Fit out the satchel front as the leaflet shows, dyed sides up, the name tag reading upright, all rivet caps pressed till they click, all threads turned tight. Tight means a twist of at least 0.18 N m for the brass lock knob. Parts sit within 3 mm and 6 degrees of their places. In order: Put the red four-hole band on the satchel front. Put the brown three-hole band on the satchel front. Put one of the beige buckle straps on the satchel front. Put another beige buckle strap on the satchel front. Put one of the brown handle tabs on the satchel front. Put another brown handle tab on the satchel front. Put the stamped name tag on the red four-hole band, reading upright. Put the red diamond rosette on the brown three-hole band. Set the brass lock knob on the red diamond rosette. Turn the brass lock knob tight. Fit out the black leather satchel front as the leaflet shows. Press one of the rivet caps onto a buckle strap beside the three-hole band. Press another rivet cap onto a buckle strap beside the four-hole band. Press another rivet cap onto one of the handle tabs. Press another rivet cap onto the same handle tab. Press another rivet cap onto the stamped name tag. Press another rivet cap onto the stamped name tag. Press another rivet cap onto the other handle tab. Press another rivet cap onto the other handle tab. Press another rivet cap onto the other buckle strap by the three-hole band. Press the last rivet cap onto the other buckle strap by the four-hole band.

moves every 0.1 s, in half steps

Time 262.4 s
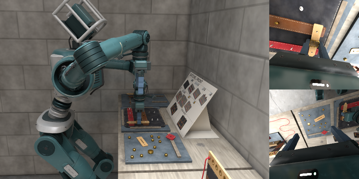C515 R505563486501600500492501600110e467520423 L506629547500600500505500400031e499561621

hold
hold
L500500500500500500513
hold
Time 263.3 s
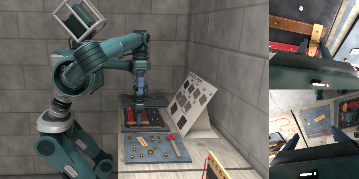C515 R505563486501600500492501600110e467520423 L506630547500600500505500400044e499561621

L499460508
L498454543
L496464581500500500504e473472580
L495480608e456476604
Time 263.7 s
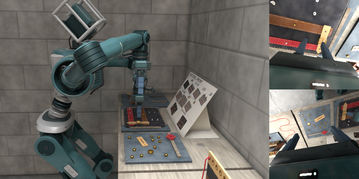C515 R505563486501600500492500600110e467520423 L505621559500600500505500400048e497556630

L494494621e442486609
L494502624e431490607
L492502625
L493500627
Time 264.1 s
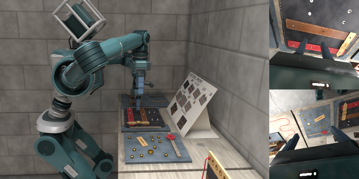C515 R505563486501600500492500600110e467520423 L504621585500600500505500400048e482554653

L495500626
L495500626
L494500624e400492560
L492500625501498502500e401490550
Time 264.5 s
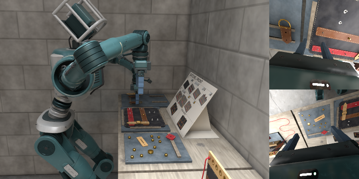C515 R505563486501600500492500600110e467520423 L503621612500600500505500400048e460553669

L494500624e404492540
L495502626e409496530
L495500626
L495500626502500499500
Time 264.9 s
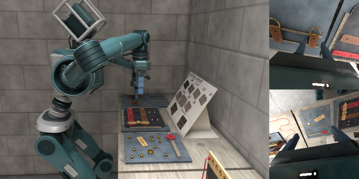C515 R505563486501600500492500600110e467520423 L502621639499600500506500400048e441551676

L494500624
L494500624
L494500624500500500500
L495500626
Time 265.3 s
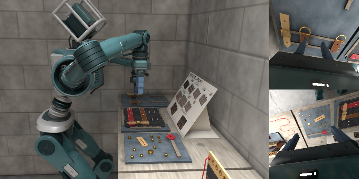C515 R505563486501600500492500600110e467520423 L500621666499600499506499400048e429551678

L496500623
L497502607
L496504588502498499500
L497510556
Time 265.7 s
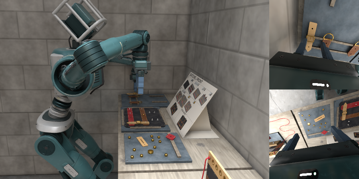C515 R505563486501600500492500600110e467520423 L499622687500600500507500400048e427551678

L500514524
L502512506
L501508502
hold
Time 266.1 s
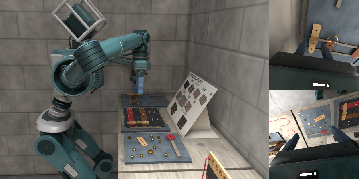C515 R505563486501600500492501600110e467520423 L499624689500600500506500400048e427552678

L500502500
hold
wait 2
L496512501
L494526502
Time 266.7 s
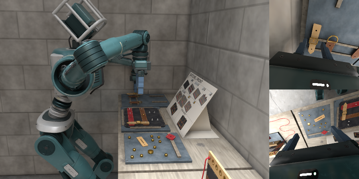C515 R505563486501600500492501600110e467520423 L499625689500600500506500400048e427552678

L496530501
L500524500
L500514500
hold
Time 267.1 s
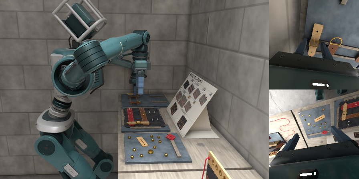C515 R505563486501600500492501600110e467520423 L499630689500600500507500400048e428552678

hold
L500500500
L500500500500500500474
hold
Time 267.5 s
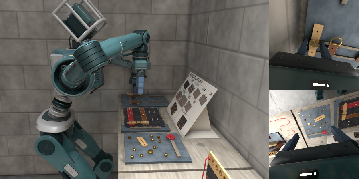C515 R505563486501600500492501600110e467520423 L499630689500600500506500400037e428552678

hold
hold
L500496500
L499478498
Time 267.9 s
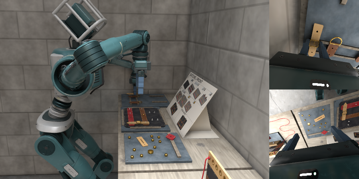C515 R505563486501600500492501600110e467520423 L499630689500600500506500400031e428552678

L499460491
L502458457
L503466420
L506480393
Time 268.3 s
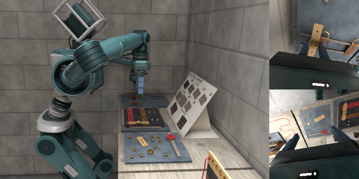C515 R505563486501600500492501600110e467520423 L499621677500600501507501400031e425551678

L505492382
L503500376
L505502374
Re500502500 L503502376e549498497
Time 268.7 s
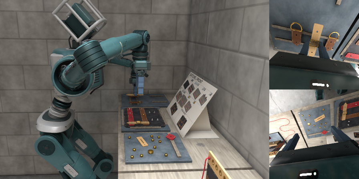C515 R505563486501600499492501600110e467520423 L500621651500600500507500400031e430552678

L503500376
L504498377
L502502374
L506500376
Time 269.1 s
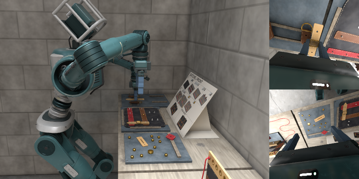C515 R505563486501600499492501600110e467520423 L501621627500600500507500400031e445552676

L506500379e596500467
L504508394500500500500
L502514416
L502520450
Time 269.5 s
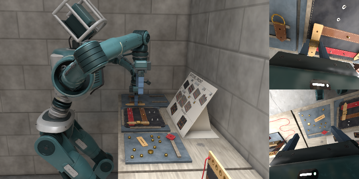C515 R505563486501600499492501600110e467520423 L501623603500600501506501400031e463553668

L501520480
L500516497
L500508500
hold
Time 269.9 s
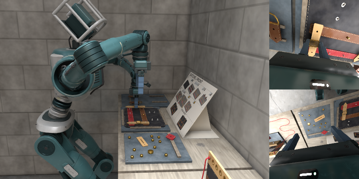C515 R505563486501600500492501600110e467520423 L501626602500600500506500400031e466555666

hold
L500500500
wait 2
L500506500
L499510498500502500500
L499512498
L500510500
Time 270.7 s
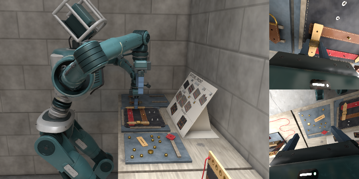C515 R505563486501600500492501600110e467520423 L501627602500600500506500400031e466555666

L500514500
L500514500
L500510500
hold
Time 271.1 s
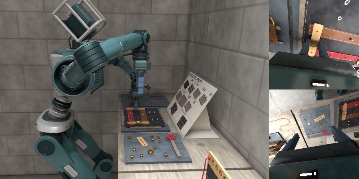C515 R505563486501600500492501600110e467520423 L501630602500600500506500400031e466556666

hold
L500502500500500500513
hold
hold
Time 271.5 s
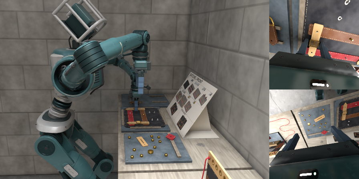C515 R505563486501600500492501600110e467520423 L501630602500600500505500400044e466557666

hold
hold
hold
L500478500
L499458508
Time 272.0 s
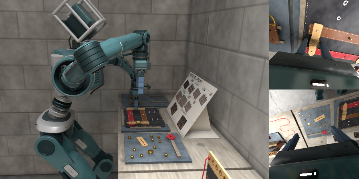C515 R505563486501600500492501600110e467520423 L501627602500600500505500400044e466556666

L497454541
L493464578498500501508
L492480608498498501500
L493494615
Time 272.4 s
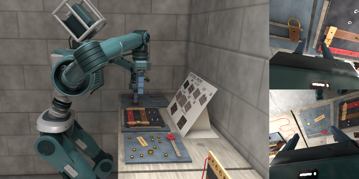C515 R505563486501600500492500600110e467520423 L500621620500600499506499400052e452553673

L493502605
L494504585
L497510556
L498514526
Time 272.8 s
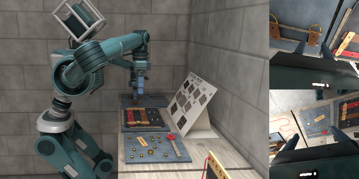C515 R505563486501600500492500600110e467520423 L499622635499600499506499400052e438552677

L499514508
L501508502
hold
hold
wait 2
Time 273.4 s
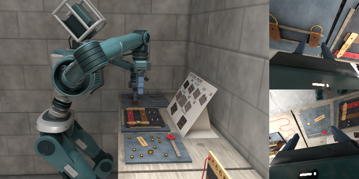C515 R505563486501600500492501600110e467520423 L499624636499600500506500400052e438553677

hold
L497514500
L497528500500498500500
L497532500e507498500
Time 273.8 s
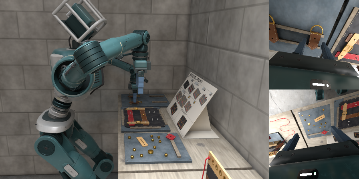C515 R505563486501600500492501600110e467520423 L499628636499600500507500400052e439553677

L500524500
L500512500
hold
L500500500
hold
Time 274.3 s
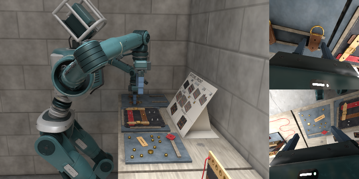C515 R505563486501600500492501600110e467520423 L499630636499600500507500400052e440553677

L500500500500500500474
hold
L500500500
hold
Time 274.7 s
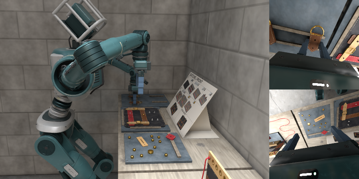C515 R505563486501600500492501600110e467520423 L499630636499600500507500400036e440553677

L500496500
L500480500
L503464493
L515458465
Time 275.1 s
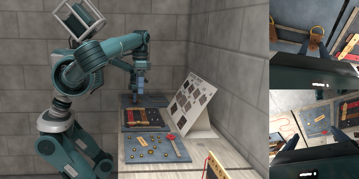C515 R505563486501600500492501600110e467520423 L499626635500600500507500400035e439552677

L529462433
L542478407
L546492395
L547500389e613500448
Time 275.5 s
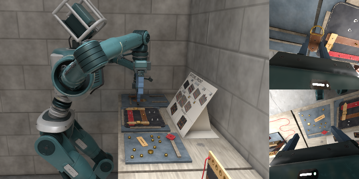C515 R505563486501600499492501600110e467520423 L507621617499600500507500400035e456552671

L548500391e607496440
L550498390
L548500391500502500500
L548500391
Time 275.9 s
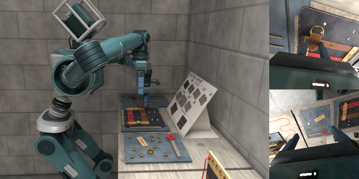C515 R505563486501600499492501600110e467520423 L517621594499600500507500400035e478553657

L547500389
L547498389e568504409
L546500395e560498404
L540512414
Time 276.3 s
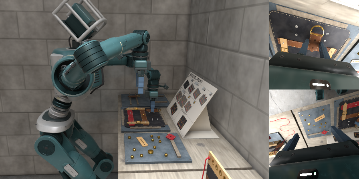C515 R505563486501600499492501600110e467520423 L527621570499600500506500400035e494554636

L530524438
L516526467
L506522488
L502514499
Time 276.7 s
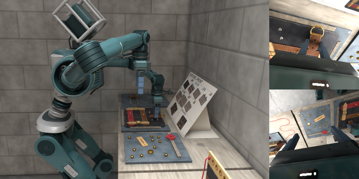C515 R505563486501600499492501600110e467520423 L531626562499600500506500400035e497557628

L500508500
hold
hold
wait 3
L500504500
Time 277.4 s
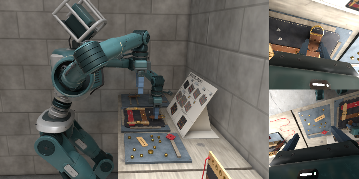C515 R505563486501600500492501600110e467520423 L531627562499600500506500400035e497557627

L500510500500498500500
L500512500
L500512500
L500514500
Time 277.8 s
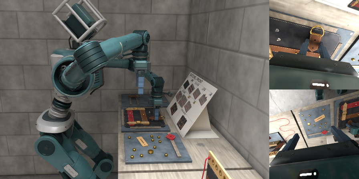C515 R505563486501600500492501600110e467520423 L531629562499600500507500400035e497559627

L500514500
L500510500
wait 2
L500500500500500500513
hold
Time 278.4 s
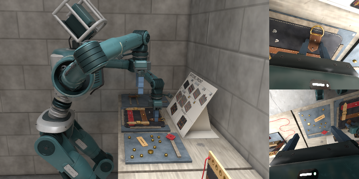C515 R505563486501600500492501600110e467520423 L531631562499600500507500400035e497560627

hold
hold
hold
hold
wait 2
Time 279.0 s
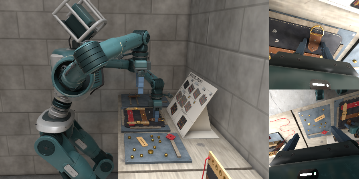C515 R505563486501600500492501600110e467520423 L531631562499600500507500400048e497560627

L501478502
L499458508
L488450535
L475458569500500500504e470468569
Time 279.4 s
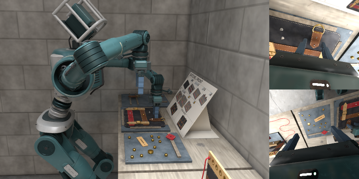C515 R505563486501600500492500600110e467520423 L530624565500600500507500400048e496556631

L469474599
L464492613
L462500620
L462502620
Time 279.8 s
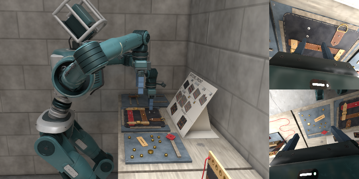C515 R505563486501600500492500600110e467521423 L523621588500600500507500400052e484553651

L461502622500498500500e412490584
L463500621
L462500620
L462502620
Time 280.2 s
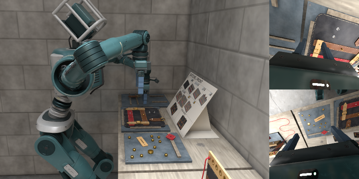C515 R505563486501600500492500600110e467520423 L514621613500600499508499400052e464552668

L462500620
L462500620501498502500
L461500622
L462500620
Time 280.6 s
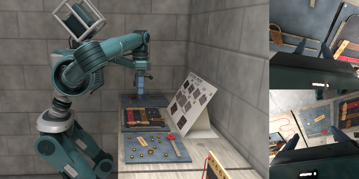C515 R505563486501600500492500600110e467520423 L506621639500600500509500400052e442552676

L463500618
L464502616
L467502603
L474504584
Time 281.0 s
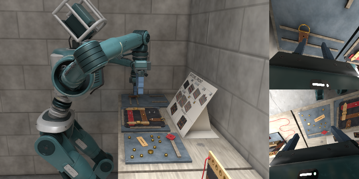C515 R505563486501600500492500600110e467520423 L499621663499600500509500400052e427551678

L485508555
L492514527
L497514510500498500500
L500510503
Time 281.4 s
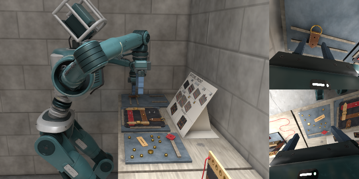C515 R505563486501600500492500600110e467520423 L496623671499600500509500400052e424551678

hold
hold
hold
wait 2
L499512498500502500500
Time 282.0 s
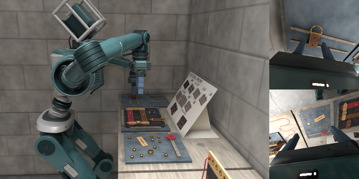C515 R505563486501600500492501600110e467520423 L496624671500600500510500400052e424551678

L496524498
L496530501
L498524501
L500514500
